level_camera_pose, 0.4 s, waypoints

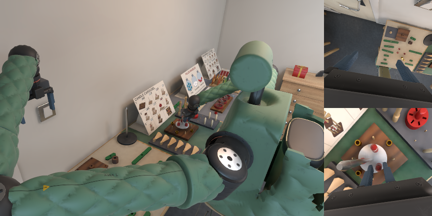R 245 943 1455, -12 94 30, 89 -3 46, 28. L -434 476 731, 0 100 0, 52 0 86, 110. Base. Camera 1051, 3 50 86, 100 -6 0
R561736614488594530589497546028 L392619433500600500552500586110 B500500500

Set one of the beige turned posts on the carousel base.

R561704615488594530589497546028
